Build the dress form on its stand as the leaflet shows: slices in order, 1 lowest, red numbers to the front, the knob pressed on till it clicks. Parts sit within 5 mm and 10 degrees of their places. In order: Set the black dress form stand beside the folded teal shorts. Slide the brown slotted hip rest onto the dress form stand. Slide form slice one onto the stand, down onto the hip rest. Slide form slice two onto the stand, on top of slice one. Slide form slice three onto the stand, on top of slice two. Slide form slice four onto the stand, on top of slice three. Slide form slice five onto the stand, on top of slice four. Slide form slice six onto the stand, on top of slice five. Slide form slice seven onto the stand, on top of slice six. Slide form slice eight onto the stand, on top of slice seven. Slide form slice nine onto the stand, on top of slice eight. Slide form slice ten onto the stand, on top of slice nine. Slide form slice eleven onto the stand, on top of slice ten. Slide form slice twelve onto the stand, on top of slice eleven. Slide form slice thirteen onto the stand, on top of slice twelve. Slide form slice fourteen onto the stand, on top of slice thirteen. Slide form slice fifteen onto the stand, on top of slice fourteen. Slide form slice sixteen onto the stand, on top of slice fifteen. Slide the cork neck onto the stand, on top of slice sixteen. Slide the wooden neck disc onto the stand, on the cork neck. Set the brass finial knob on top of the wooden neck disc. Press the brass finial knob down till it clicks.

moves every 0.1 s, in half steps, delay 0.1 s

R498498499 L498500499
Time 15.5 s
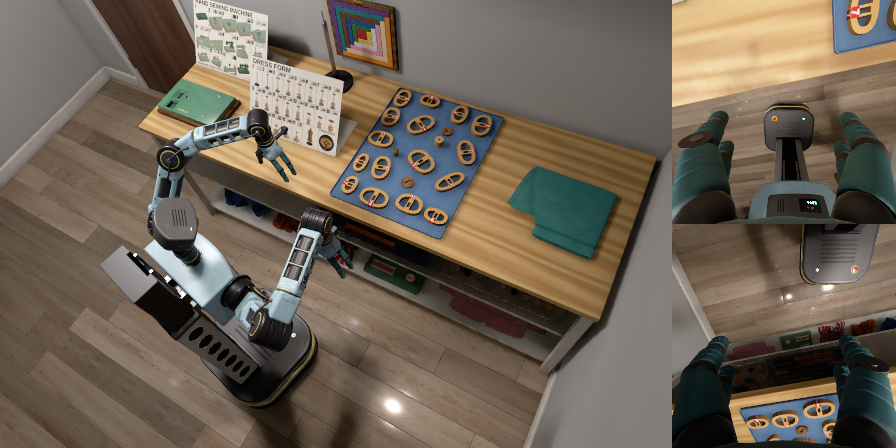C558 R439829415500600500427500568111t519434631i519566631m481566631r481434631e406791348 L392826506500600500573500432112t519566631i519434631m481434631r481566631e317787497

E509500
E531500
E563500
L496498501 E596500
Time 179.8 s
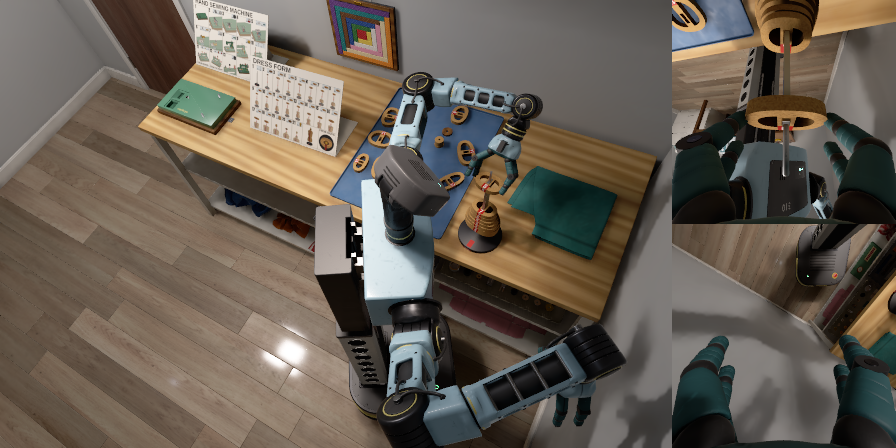C558 R563753300500600500500500600111t519434631i519566631m481566631r481434631e492715279 L557794449454572449574501433077t518548631i519455631m481445632r481554631e516765511

L497566501
L497582501501500498500
L497592501
L498594499
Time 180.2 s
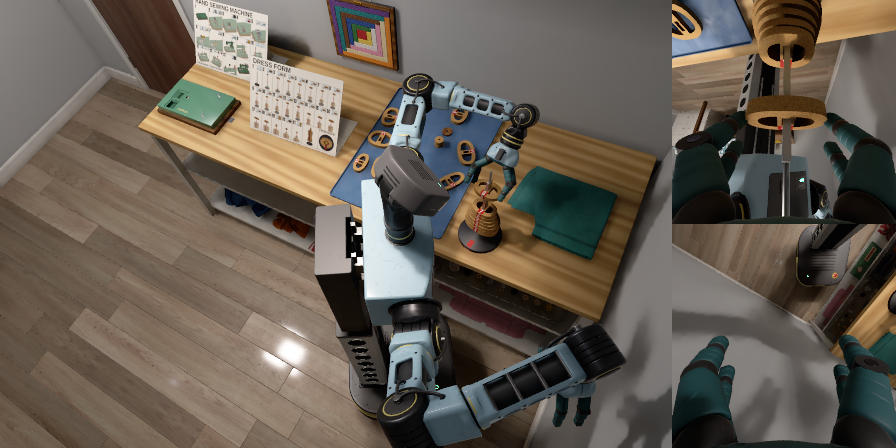C558 R563752300500600500500500600111t519434631i519566631m481566631r481434631e492715279 L557804449453572449574501433077t518548631i519456631m481445632r481554631e515766512

L498592499
L497586501504500497500
L496570500
L497552501
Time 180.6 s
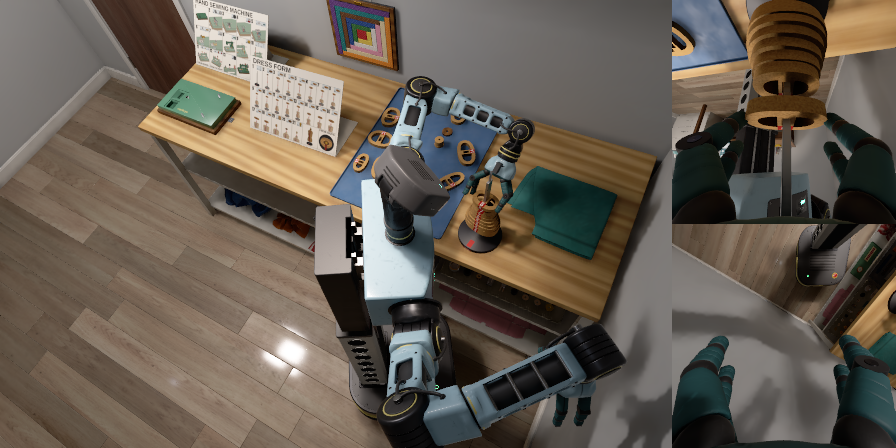C558 R563752300500600500500500600111t519434631i519566631m481566631r481434631e492715279 L557819449454573450574501433077t518548631i519455631m481445632r481554631e515768511

L497530501501500498500
hold
hold
Lt502498500i500503500
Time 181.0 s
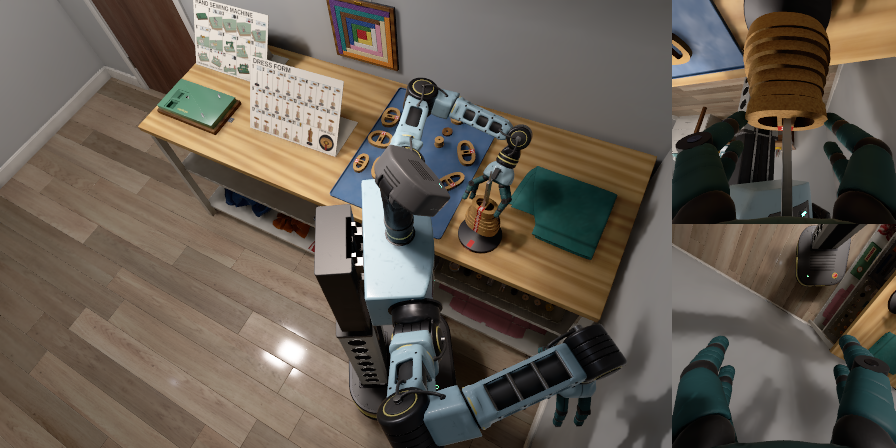C558 R563753300500600500500500600111t519434631i519566631m481566631r481434631e492715279 L557824449454573450574501433076t518548631i519456631m481445632r481554631e516770511

L498500499t503497500i500504500
Lt503495500i500506500
Lt500497500i500503500
L499498502t499500500i500501500
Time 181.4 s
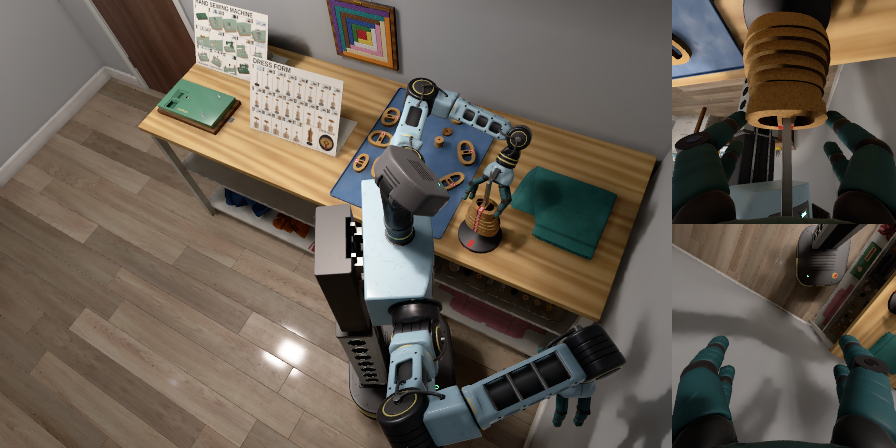C558 R563753300500600500500500600111t519434631i519566631m481566631r481434631e492715279 L557824449454574450574501433078t520549631i519455631m481445632r481554631e516770511

L501498503t499502500i500498500m500498500r500502500
L501496503t499503500i500497500
L508492511t499502500m500501500r500501500
L522486527t499503500i500496500m500504500r500499500
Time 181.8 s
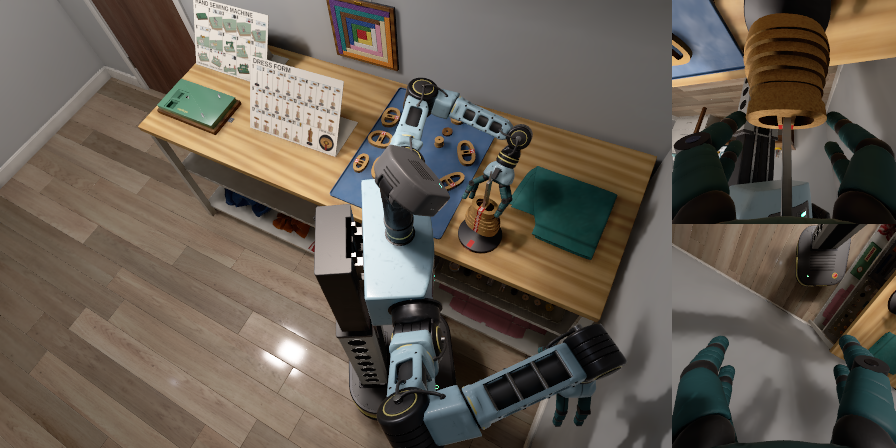C558 R563752300500600500500500600111t519434631i519566631m481566631r481434631e492715279 L558824449454574450574501433082t519552631i519453631m481444632r481556631e516770511

L542476549500498500500i500494500m500503500
L563468573500496500500
L576472593500480500500r500499500
L580484607502458501500
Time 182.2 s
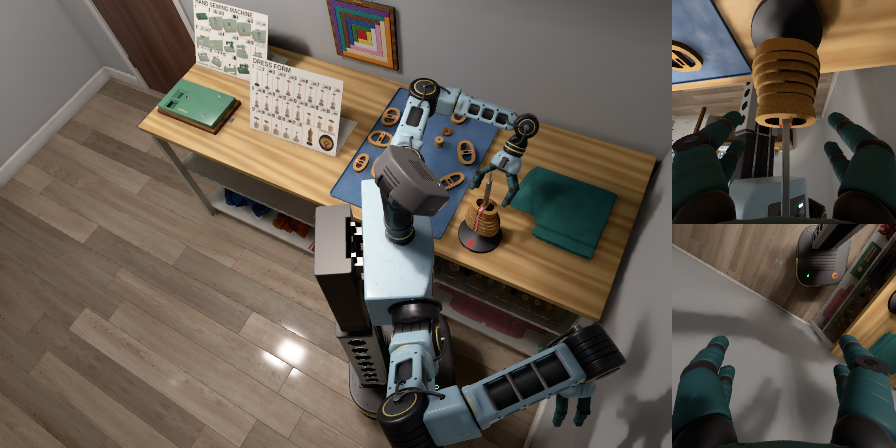C558 R563752300500600500500500600111t519434631i519566631m481566631r481434631e492715279 L565820458455573449575501434090t518554631i519448631m481447632r481555631e518770511

L574502610503432499500
L565518606504414500500
L554528600505402498500
L550534596507398499500
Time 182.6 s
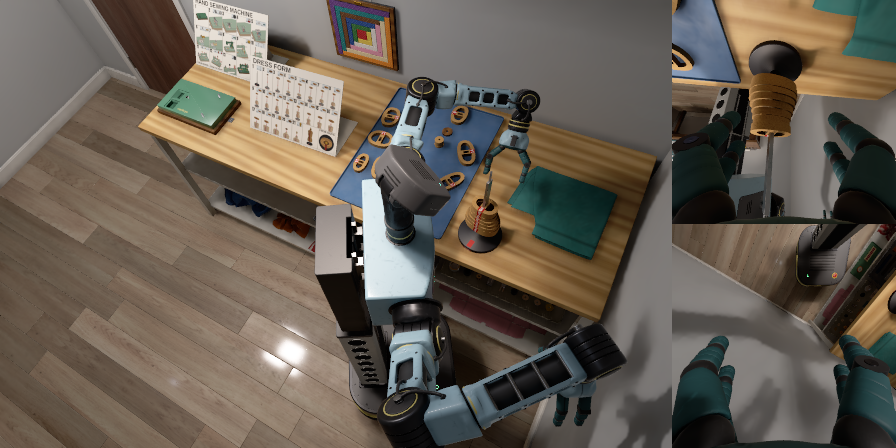C558 R563752300500600500500500600111t519434631i519566631m481566631r481434631e492715278 L578821474475574437594502465091t518554631i519447631m481447632r481554631e516769511

L549536593507396499500
L550538591505394498500
L548538590505394498500
L546538589505392498500
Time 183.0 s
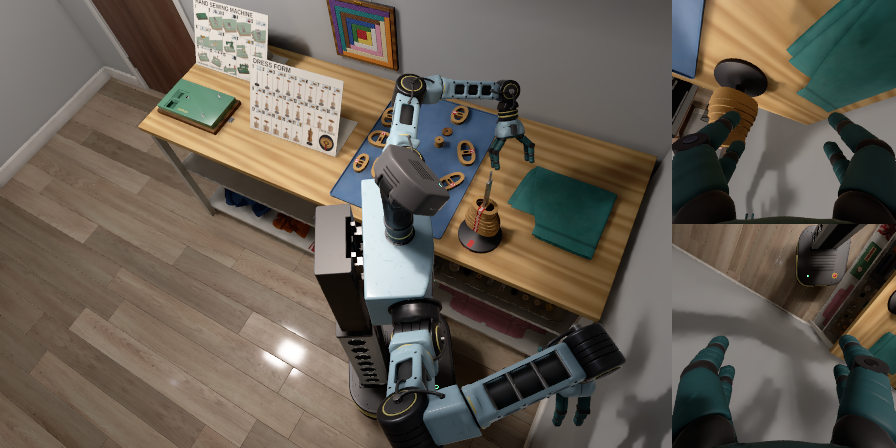C558 R563752300500600500500500600111t519434631i519566631m481566631r481434631e492715279 L587827489512576436598502521091t518554631i519447631m481447632r481554631e508766513

L547538587504392500500
L548538586504392500500
L548538586504392502500
L549538584504394502500
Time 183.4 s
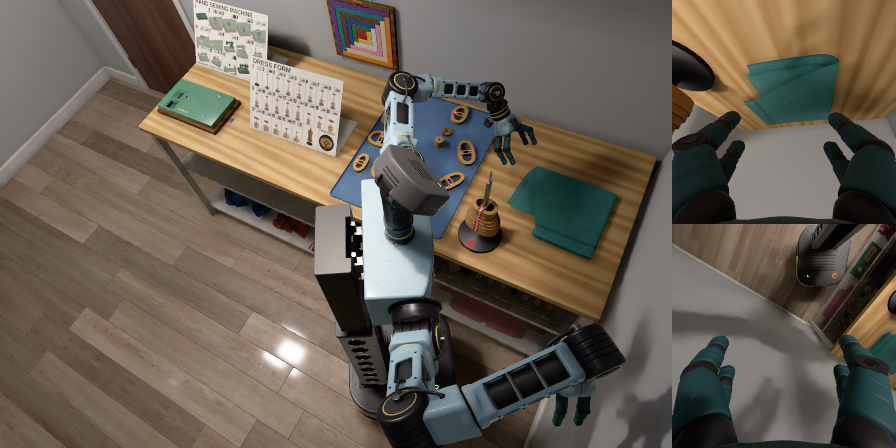C558 R563752300500600500500500600111t519434631i519566631m481566631r481434631e492715279 L595833503544577455570502571091t518554631i519447631m481447632r481554631e501763513

L551538585503394504500
L552536583502394501500
L552536581502394501500
L555534580502394501500
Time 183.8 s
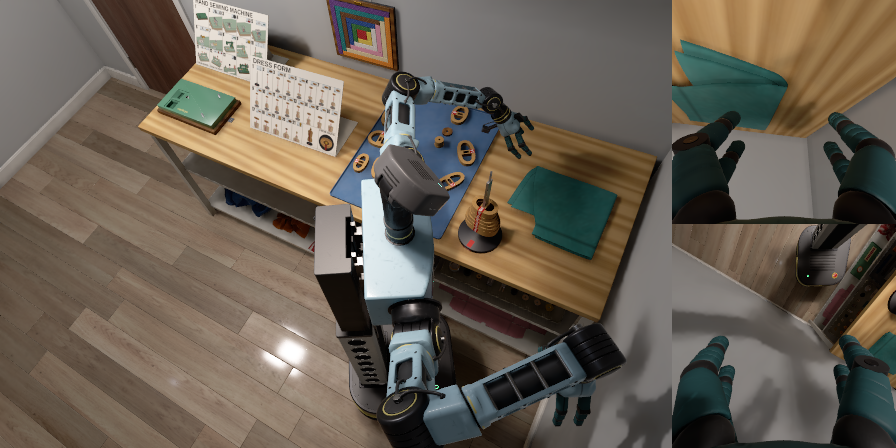C558 R563752300500600500500500600111t519434631i519566631m481566631r481434631e492715279 L604840518559580487519502598091t518554631i519447631m481447632r481554631e502764513

L557534581502394501500e563540492
L557534581502392501500
L560536580504394500500
L560542580504400500500
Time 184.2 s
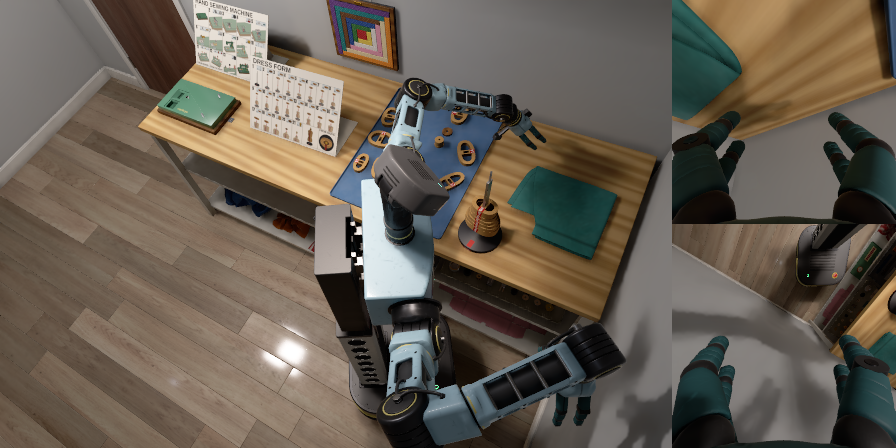C558 R563752300500600500500500600111t519434631i519566631m481566631r481434631e492715279 L612846532555581520463502593091t518554631i519447631m481447632r481554631e511770512

L552546570504416500500
L539546552503436499500
L522536532503460499500
L510522516503478499500
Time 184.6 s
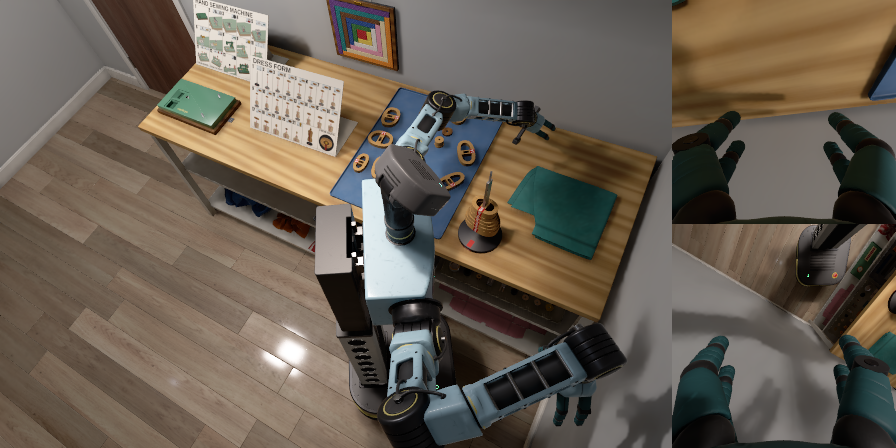C558 R564753300500600500500500600111t519434631i519566631m481566631r481434631e492715279 L620854543540581542427501568091t518554631i519447631m481447632r481554631e527779505

hold
hold
hold
hold
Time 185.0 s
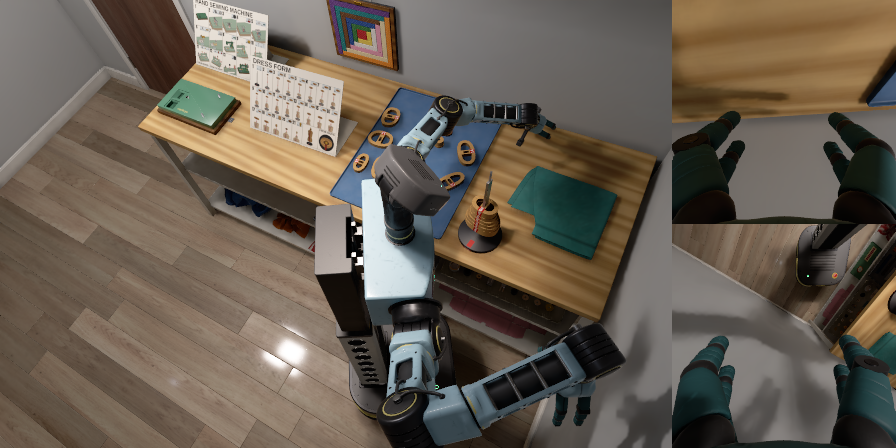C558 R563752300500600500500500600111t519434631i519566631m481566631r481434631e492715278 L621856545537581546422500563091t518554631i519447631m481447632r481554631e532782502

hold
hold
hold
L497496496
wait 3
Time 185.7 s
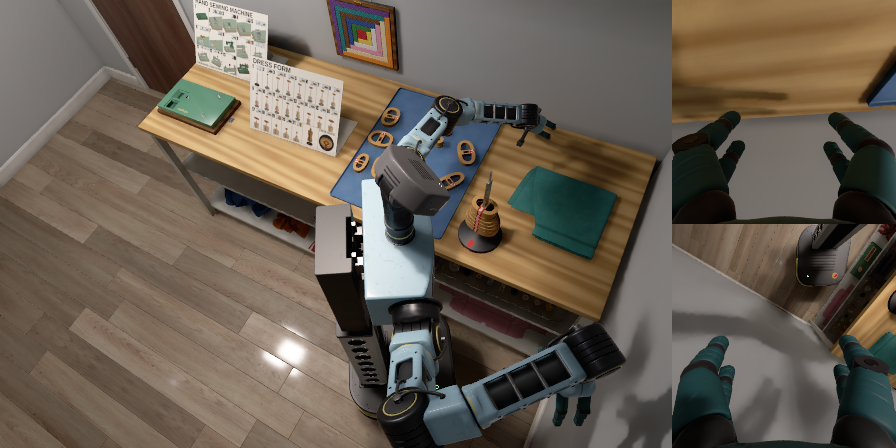C558 R563752300500600500500500600111t519434631i519566631m481566631r481434631e492715278 L621856544537581546422500563091t518554631i519447631m481447632r481554631e532782502

L498498499 B499501501
B493505511
B481512528
B469520545
L489498507498500499500 B462524555
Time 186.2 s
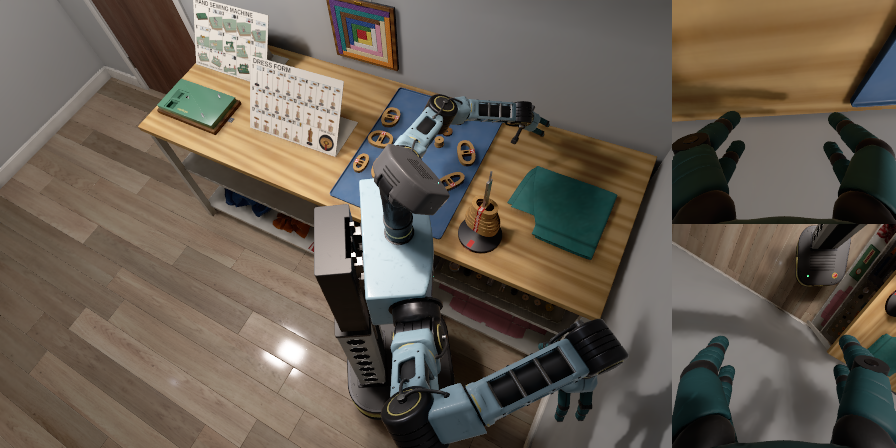C558 R565753304499600501497499600111t519434631i519566631m481566631r481434631e492715281 L613856551535581548420499560091t518554631i519447631m481447632r481554631e524781507

L489500507 B462525556
B467521549
B477515534
B490506515
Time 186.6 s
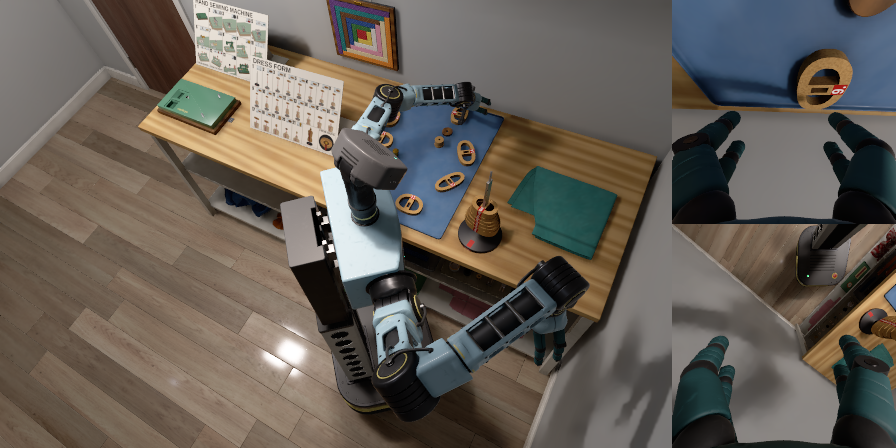C558 R557751331500600499481501598111t519434631i519566631m481566631r481434631e493715294 L566856582528581551412501547091t518554631i519447631m481447632r481554631e488781522

hold
hold
hold
hold
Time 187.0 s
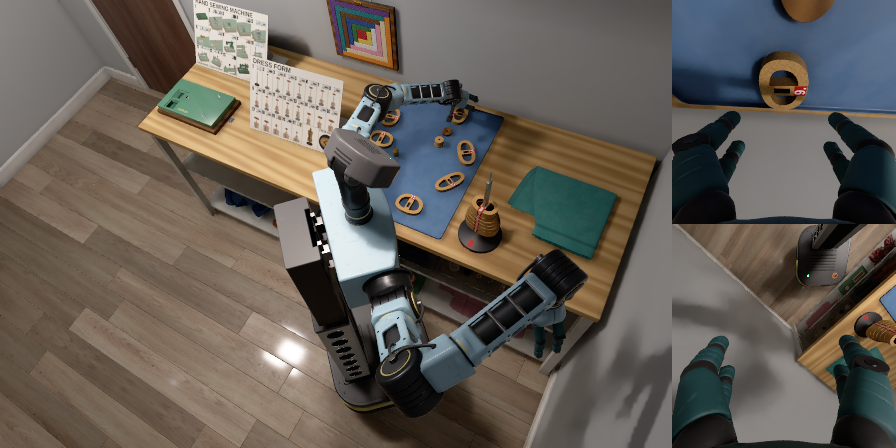C558 R559753332499600500478500598111t519434631i519566631m481566631r481434631e493715296 L560856583526581553410500544091t518554631i519447631m481447632r481554631e482782523

hold
hold
hold
hold
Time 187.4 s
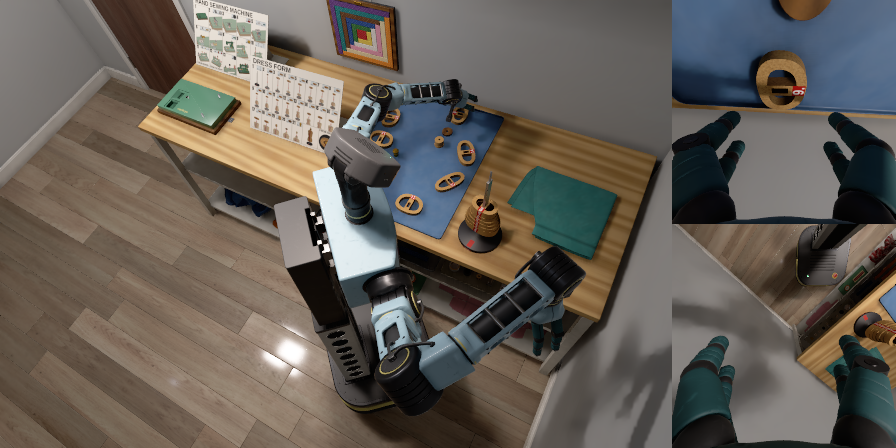C558 R557752334500600500478500598111t519434631i519566631m481566631r481434631e493715296 L559856585526581553410500544091t518554631i519447631m481447632r481554631e482781523

hold
hold
hold
hold
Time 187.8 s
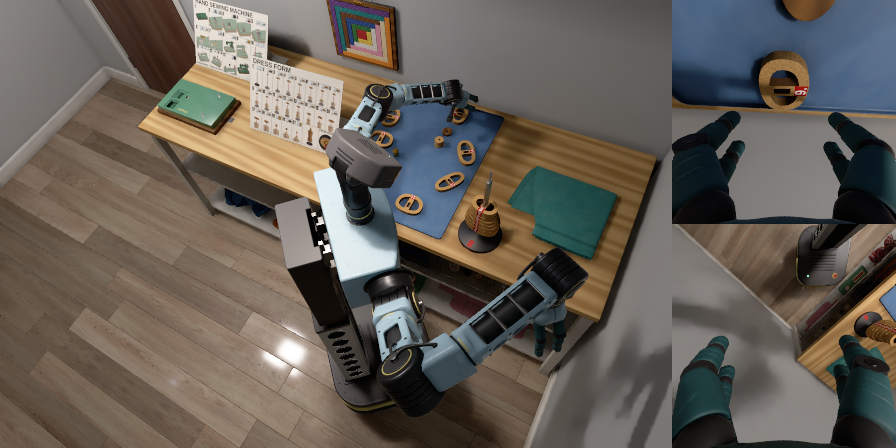C558 R558753333500600500478500598111t519434631i519566631m481566631r481434631e493715296 L560856584526581553410500544091t518554631i519447631m481447632r481554631e482782523

hold
L500514497t500494500i500505500m500509499r500494500
L501532498
L501546498t500494500i500505500m500504499r500494500
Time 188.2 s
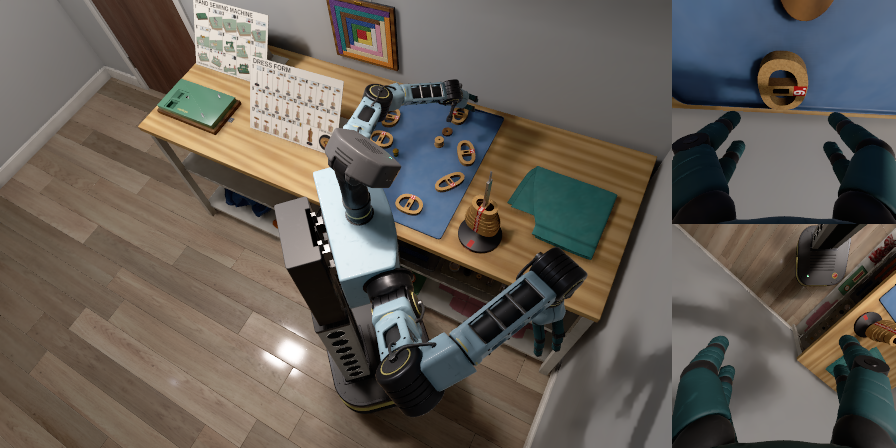C558 R558752333500600500478500598111t519434631i519566631m481566631r481434631e493715296 L560856584526581553410500544089t518553631i519447631m481448631r481553631e482782523

L500548500t500494500i500505500m500504500r500494500
L498546499t500498500i500501500r500498500
L497540497t500492500i500512500m500514500r500487500
L498526496t500499500i500503500m500501500r500498500
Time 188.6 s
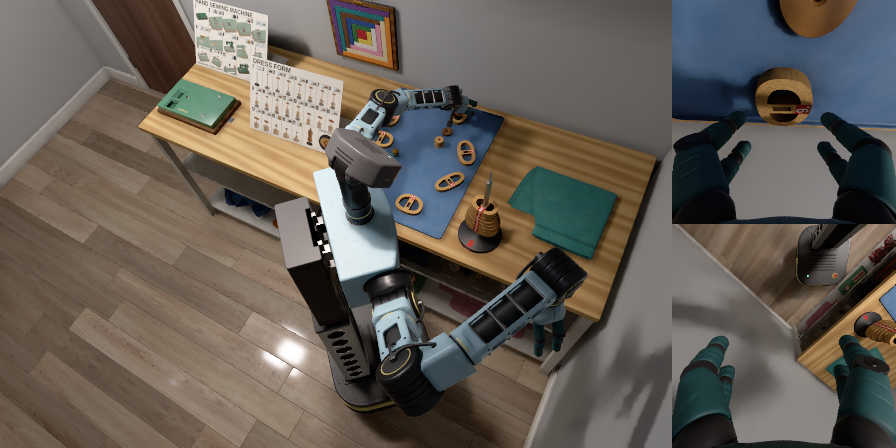C558 R558752333500600500478500598111t519434631i519566631m481566631r481434631e493715296 L560864584526581553410500544076t518545631i519453631m481455631r481546631e486786520

hold
Lr500503500
L498500499
hold
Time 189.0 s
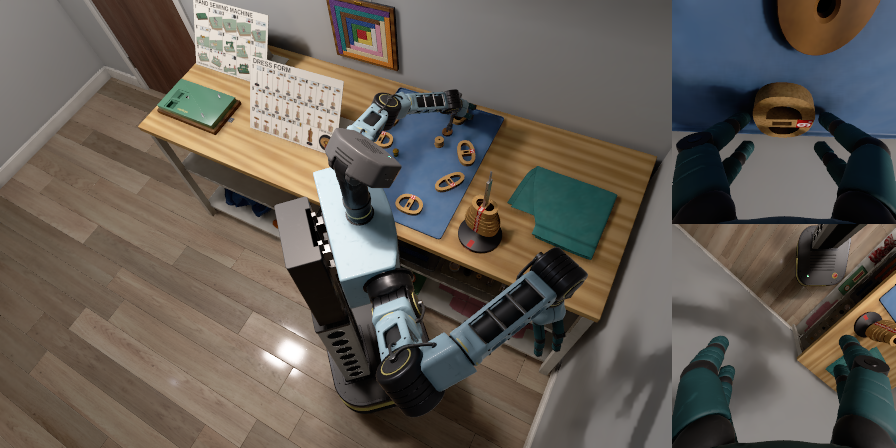C558 R558752333500600500478500598111t519434631i519566631m481566631r481434631e493715296 L560868584526581553410500544071t518544631i519457631m481457631r481543631e488788519

hold
hold
Lt500491500i500513500
hold
Li500511500
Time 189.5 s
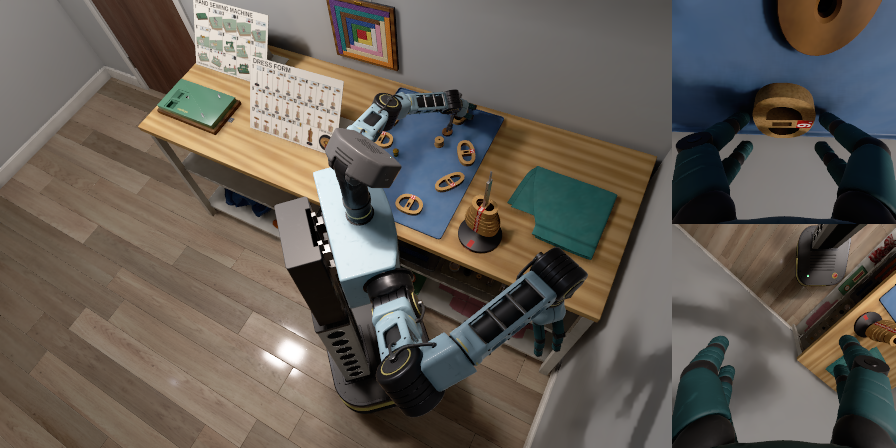C558 R558752333500600500478500598111t519434631i519566631m481566631r481434631e493715296 L560868584526581553410500544068t518543631i519458631m481456631r481544631e488788519

Li500506500
Lt501495500i500509499
Lt501493501i500512499
Lt501492501i500515498
Lt501490500i500518497
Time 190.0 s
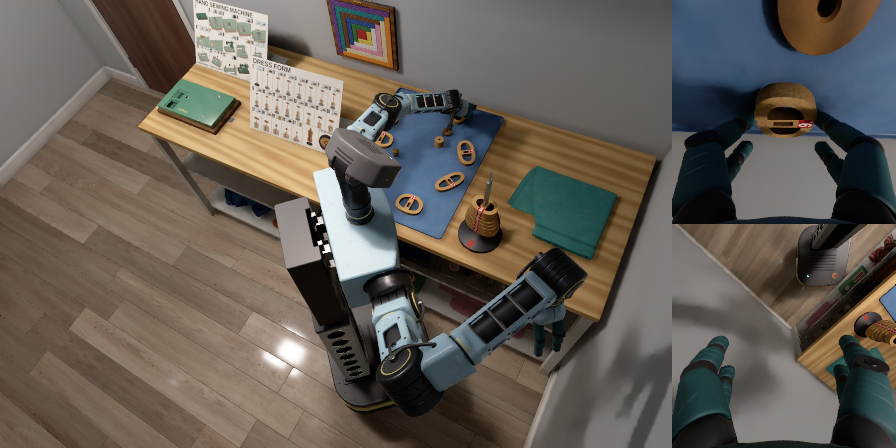C558 R558752333500600500478500598111t519434631i519566631m481566631r481434631e493715296 L560868584526581553410500544055t519537632i519466631m481456631r481544631e488788519

Lt500489499i500520496
Lt499487498
hold
hold
L498474499
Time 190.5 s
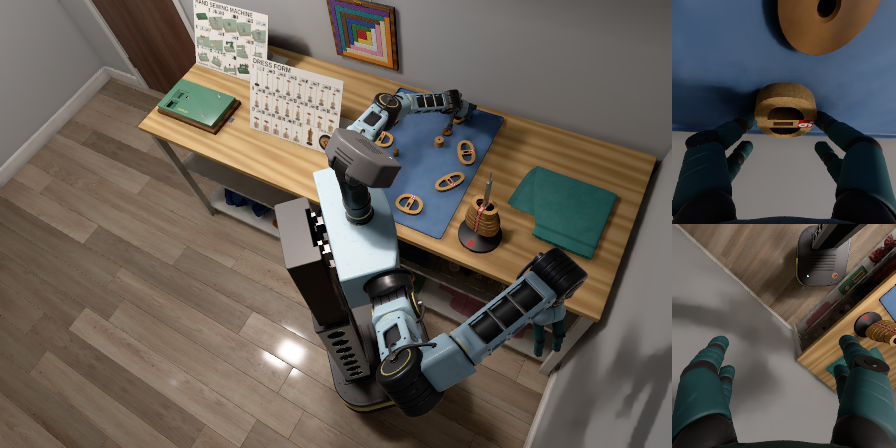C558 R558752333500600500478500598111t519434631i519566631m481566631r481434631e493715296 L560868584526581553410500544054t519537632i519466631m481456631r481544631e488788519

L497450497t500499499i500503499
L496426489500504500500t501498499i500506499
L494418476500510500500t501496498i500508498
L491432443500524500500t501493498i500512498
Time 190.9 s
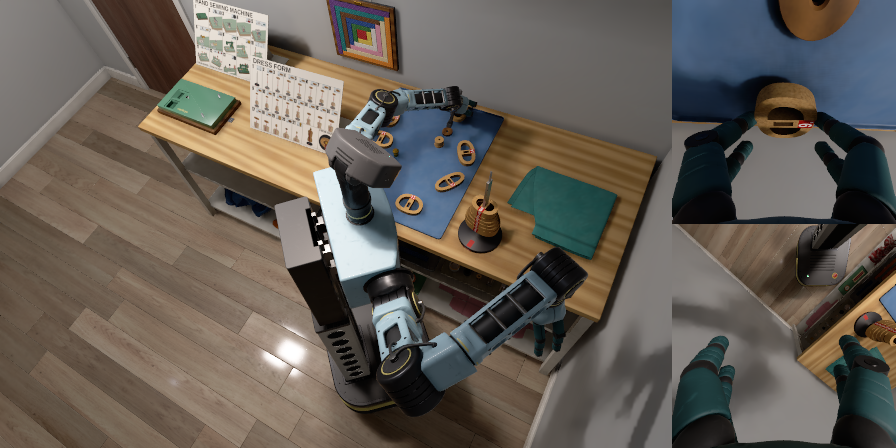C558 R558752333500600500478500598111t519434631i519566631m481566631r481434631e493715296 L560862584526581553411500545056t519538631i519465631m481456631r481544631e485785521

L487454410500540500500t500491499i500514498
L485476385500552500500t499489500i500516498
L482490370500558500500
L482498364500562500500
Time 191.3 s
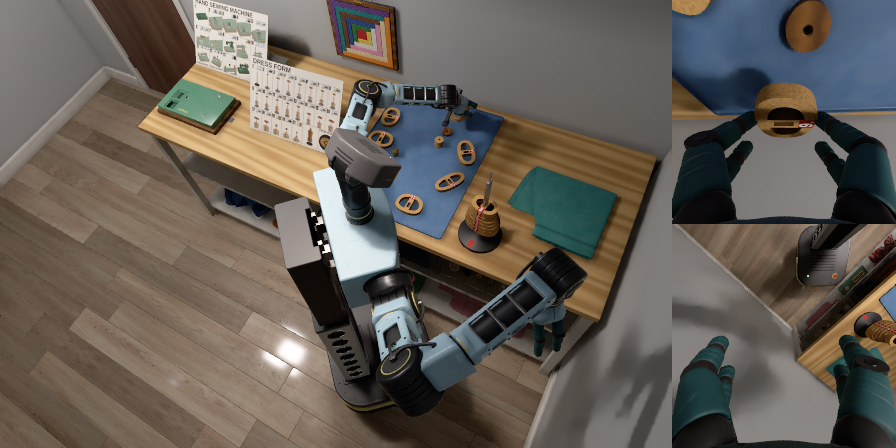C558 R558752333500600500478500598111t519434631i519566631m481566631r481434631e493715296 L559853573535581548420500559055t519537630i519466631m481456631r481544631e472778526

L483500362500564500500
L483502362500564500500
L483502362497562500500
L483502362497562500500
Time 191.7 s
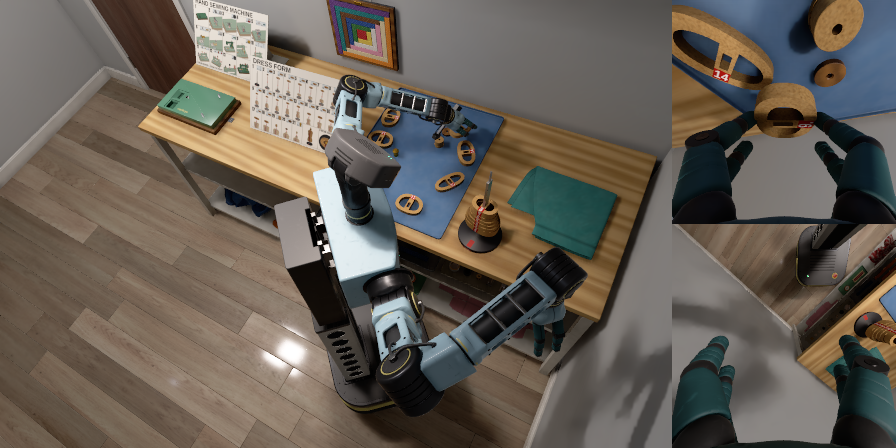C558 R558752333500600500478500598111t519434631i519566631m481566631r481434631e493715296 L557853551549580534444499583055t518537631i519466631m481456631r481544631e462773528

L483502365497562500500
L483502365500564500500
L484502364500564500500
L484502364500564500500
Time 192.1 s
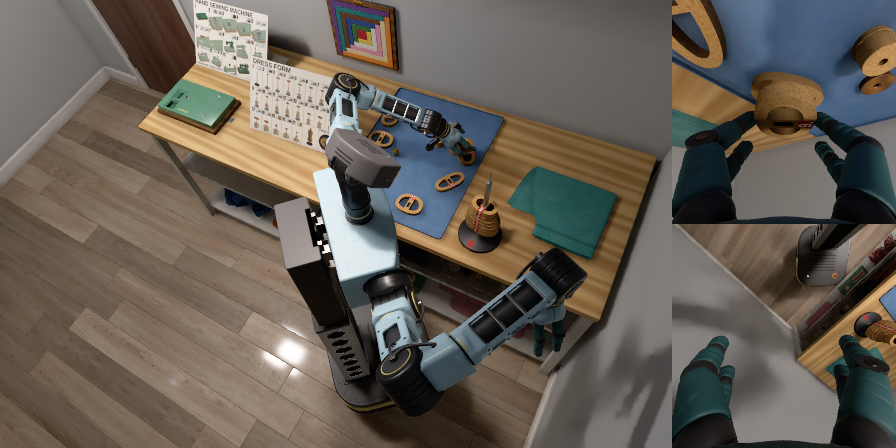C558 R558752333500600500478500598111t519434631i519566631m481566631r481434631e493715296 L555853529557581516474499597055t518537631i519466631m481456631r481544631e458771528

L484502364498564499500
L485502366497562500500
L485502372497558500500
L488500393500550500500
